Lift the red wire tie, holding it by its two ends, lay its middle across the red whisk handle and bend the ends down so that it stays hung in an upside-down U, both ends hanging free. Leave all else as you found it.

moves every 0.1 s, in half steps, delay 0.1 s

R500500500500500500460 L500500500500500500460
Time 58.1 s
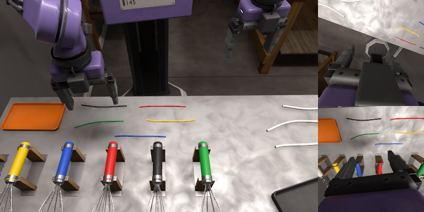C553 R456606333500600500599500515094e400542396 L552597367500600500401500485094e589534442

R501500501500504500460 L497502500500504500460
R506502506500510500460 L492504497500510500460
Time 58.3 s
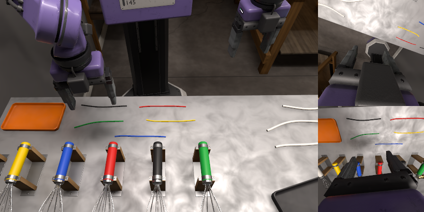C553 R456606333500600500599500514046e401542396 L552598367500600500401500486054e589534442

R511508514500524500471 L479510496500526500472
R518514524500540500500 L466518492500544500500
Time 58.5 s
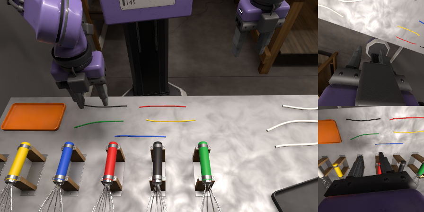C553 R457606334500600500599500510027e401542396 L551598367500600500401500490026e589534441

R528522537500560500500 L449530489500564500500
R538530547500578500500 L435542486500582500500e494528449
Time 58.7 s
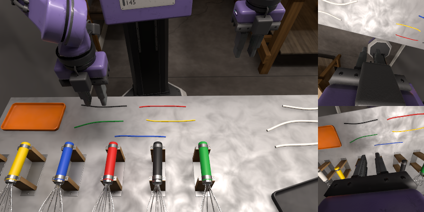C553 R458607336500600500600500497027e400542396 L548600366500600500400500504026e588535439

R545540554500590500500 L424554483500594500500e490536439
R549546558500596500500 L417562482500600500500e486542432
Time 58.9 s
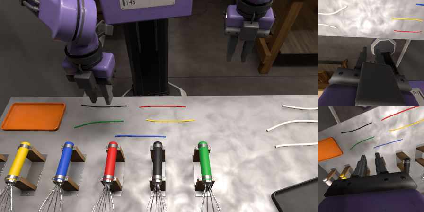C553 R462610340500600500597500475027e401542396 L543603365500600500404500528026e587538435

R549552561500598500500 L415570480500602500500e480546429
R549556561500600500500 L414576479499604501500e477550429
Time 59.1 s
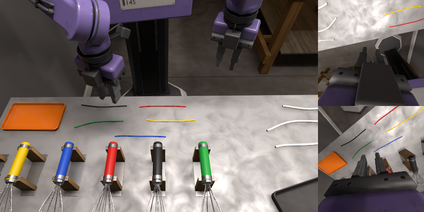C553 R466614345500600500587500451027e402541396 L536609363501600500415500552026e586541429

R548562559500600500500 L415582480499604501500e475554429
R547566558501600499500 L418588480499604501500e473560431
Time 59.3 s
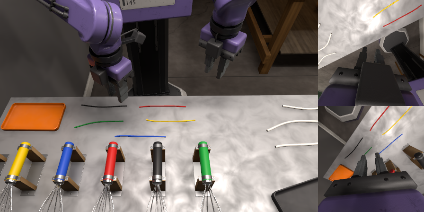C553 R469618349499600500571500430027e403542395 L530615362501600500432500574026e584545424

R542568551500596497500 L426590483499600501500e473564434
R537570545500590497500 L435588486499594501500e476566442
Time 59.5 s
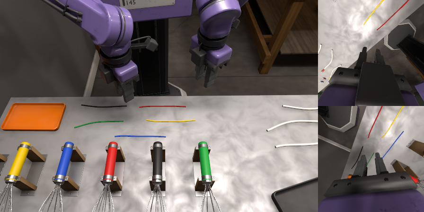C553 R473624353500600500551500414027e405542394 L524622360501600500455500589026e581549418

R528566537499578499500 L449580489499582501500e482562453
R521560527500566500500 L463572492499568501500
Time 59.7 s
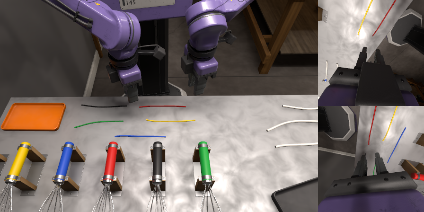C553 R475629356500600500530500405027e407543393 L519628359500600500477500597026e580554414

R514550517500550500500 L477558494500552500500
R507540510500536500500 L487544499500536500500
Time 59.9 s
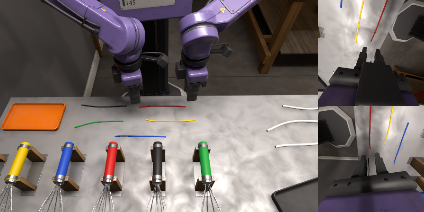C553 R477633358500600500515500401027e408544392 L517633359500600500493500600026e579558412

R503526506 L494528500500522500500
R500514503 L497516500
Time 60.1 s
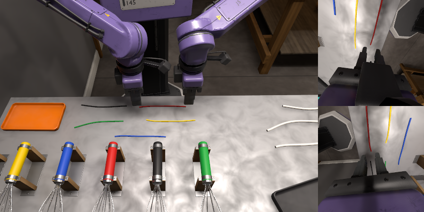C553 R477636358500600500508500400027e409545391 L516636359500600500501500600026e578560411

R501506501500504500500
R500502500
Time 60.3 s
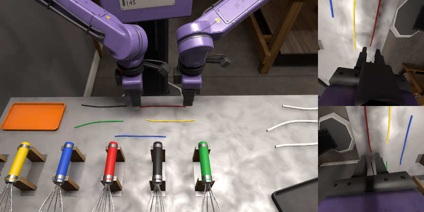C553 R477637359500600500506500400027e409545391 L516637359500600500503500600026e578560410

hold
hold
R501514499500502500491 L501514499500500500491
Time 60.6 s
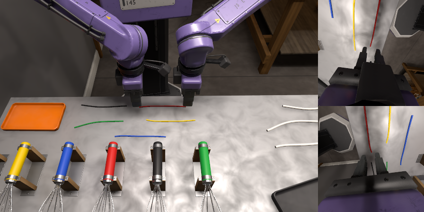C553 R477637359500600500506500400027e409545391 L516637359500600500503500600026e578561410

R501528499500504500500 L501528499
R503540497 L504540499
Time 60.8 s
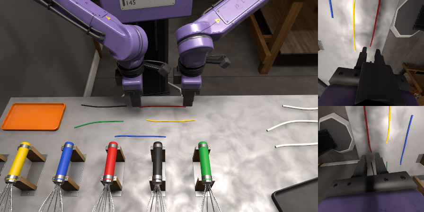C553 R477638359500600500505500400018e409546391 L516638359500600500503500600017e578561410

R500542497500504500500 L501542499
R500536497 L501536499
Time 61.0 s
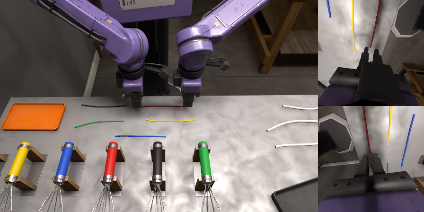C553 R477641358500600500504500400018e410548390 L516641358500600500503500600017e578563410

R500526500 L500526500
hold
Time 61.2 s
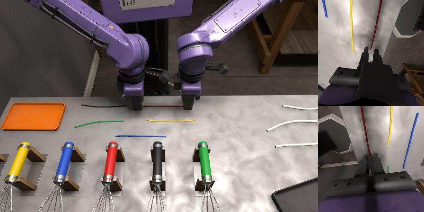C553 R477644358500600500503500400018e411549389 L516644358500600500503500600017e578564409

hold
hold
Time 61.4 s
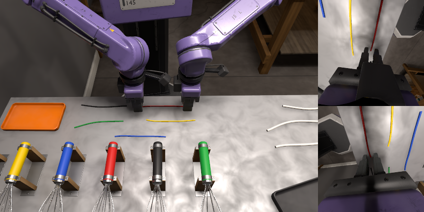C553 R477645358500600500503500400018e411549389 L516645358500600500503500600017e578564409

hold
R500502500500500500482 L500502500500500500483
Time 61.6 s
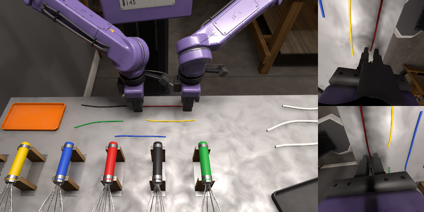C553 R477645358500600500503500400018e411549389 L516645358500600500503500600017e578564409

L500500500
R500500500 Le504510499
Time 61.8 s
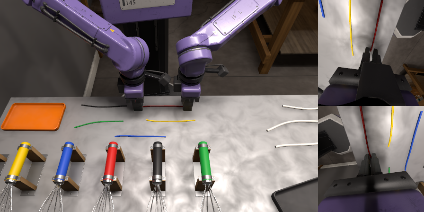C553 R477645358500600500503500400002e411549389 L516645358500600500503500600002e578564409

hold
hold
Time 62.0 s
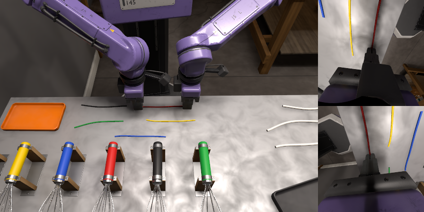C553 R478645358500600500503500400002e411549389 L516645358500600500503500600002e578565409

hold
R500494500 L500494500
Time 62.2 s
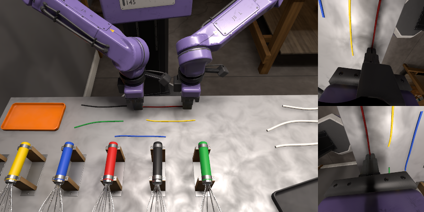C553 R477645358500600500503500400002e411549389 L516645358500600500503500600002e578565409

R499482499 L500482500
R496456496 L496458496
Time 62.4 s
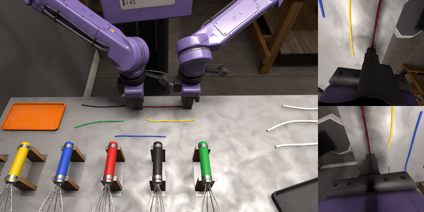C553 R477644358500600500503500400002e411549389 L516644358500600500503500600002e579565409

R492426489499500499500e484464524 L492426489
R483402475494500500500 L482400473494498500500
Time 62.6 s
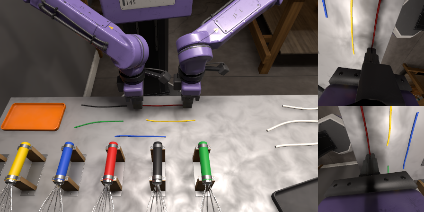C553 R477638357500600500503500400002e410547390 L516638357500600500503500600002e578562410

R469386455486502500500 L469386455486498500500
R455388432476502499500 L455388432475498500500e458456497
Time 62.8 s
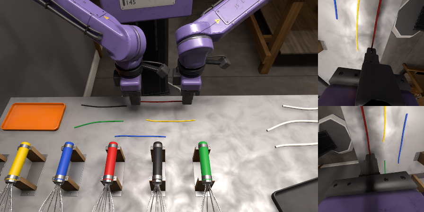C553 R475632355500600497503497400002e408543393 L514632355500600498502502600002e576558410

R442400408466502500500 L442400408466498500500e446468489
R432420390459502499500 L432420390458498500500e435482480
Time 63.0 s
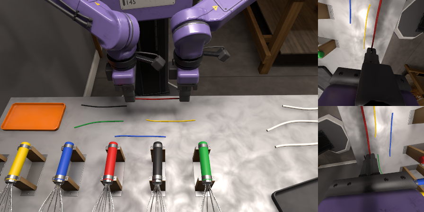C553 R470622347500599487503487401002e404540396 L509622347500599488502512599002e572555409

R427440376455504500500 L427440376453498501500e425494473
R425460368455504500500 L424460367453498501500e417506470
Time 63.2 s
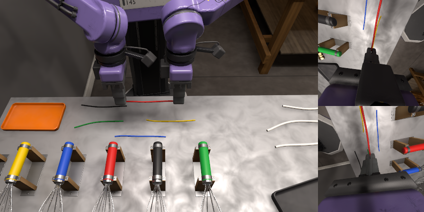C553 R466618340501598479502479402002e401538399 L505618340500598479501521598002e567554407

R425474363458504500500 L425474363456500501500e407520466
R428488363463502500500 L428488363460500500500e400534465
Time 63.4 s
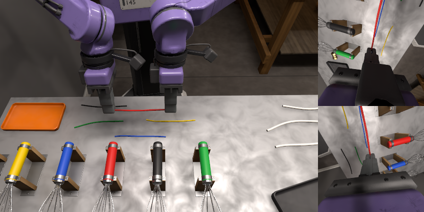C553 R459615327500594465501465406002e399539399 L498615327500594466501534594002e560555405

R432498364469502500500 L431498363466500500500e390548466
R441504376475502500500 L439504374475498500500e385558473
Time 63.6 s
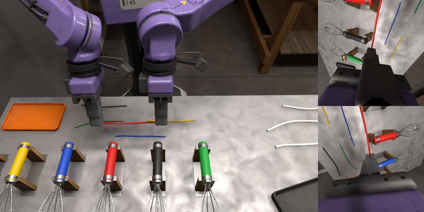C553 R455615319500591460501460409002e398540398 L494615319500592460501540592002e551559402

R451508391 L449508390482500501500
R463508415489500500500 L462508417487500501500
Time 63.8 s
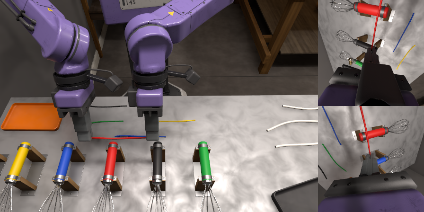C553 R450615310500589455500455411002e398543396 L489615310500590455500545590002e542563400

R475506441 L475508441
R486504463 L486506463
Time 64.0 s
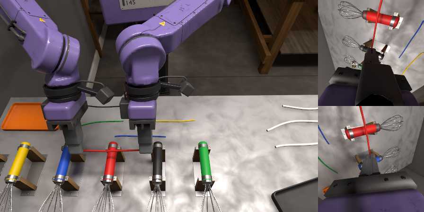C553 R448616304500588453500453412002e398545394 L487616304500588453500547588002e535568399

R493502482
hold
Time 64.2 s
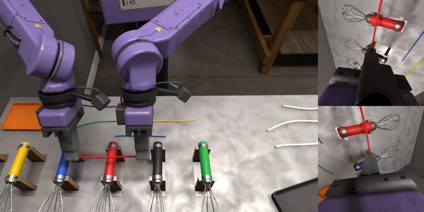C553 R447616302500588452500452412002e399546394 L486616302500588452500548588002e531570400

hold
hold
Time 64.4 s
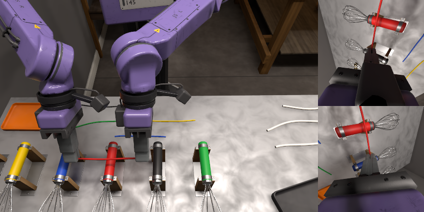C553 R447616302500588452500452412002e399546394 L486616302500588452500548588002e530570400

L500500500
hold
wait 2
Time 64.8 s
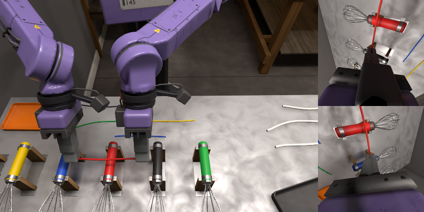C553 R447616302500588452500452412002e399546394 L486616302500588452500548588002e530570400

R500504500500502500509 L500506500500500500509
R500510500 L500512500
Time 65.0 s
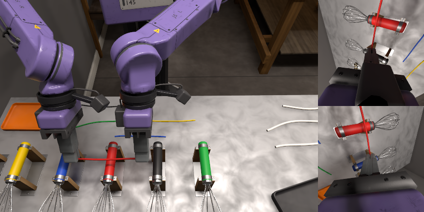C553 R447616302500588452500452412003e399546394 L486616302500588452500548588003e530570400

R500520500500500500509 L500520500500500500509
R500528500500500500500 L500528500
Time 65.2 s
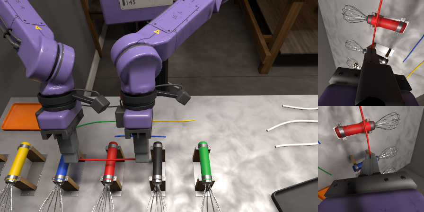C553 R447617302500588452500452412004e399547393 L486617302500588452500548588003e530570400

R500534500 L500534500
R501536501501500499500 L499538501501498501500
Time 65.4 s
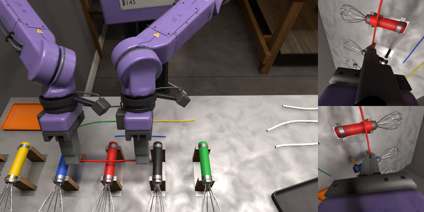C553 R447620302500588452500452412004e399548393 L486620302500588452500548588003e531571399

R504540501504500499500 L496540501503498503500
R510542501507498496500 L492542500503498506500
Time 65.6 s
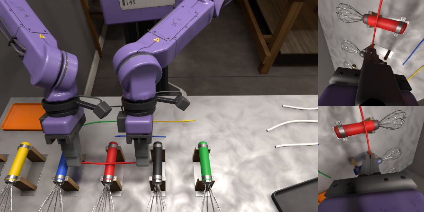C553 R447624302500588453500453412004e399549392 L486624302500588453499547588003e531572399

R514544500507496493500 L486546500503502511500
R523548500508494489500 L479548501503504517500
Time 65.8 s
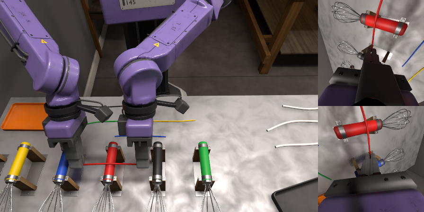C553 R448627302502589455500455411004e399551391 L485627302497588454498546589003e530574399

R528546500508492483500 L472546500503506525500
R534544500508490480500 L466544500503508531500
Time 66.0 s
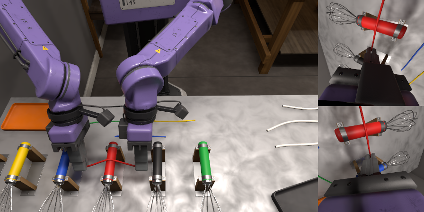C553 R449630302505590457500457410004e399553389 L483630302493589454497546589003e531576399

R538536499508490477500 L460538500501512535500
R538532499510490476500 L458534500501512538500
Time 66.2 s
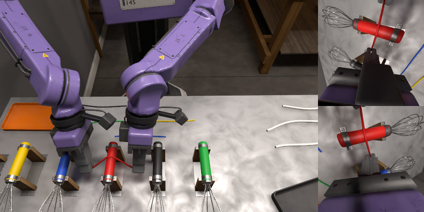C553 R452633302511591459500459409004e399556388 L480633302484588455495545589003e533578398

R541524499510490476500 L459524499500512540500
R541518499510490476500 L459518499500512540500
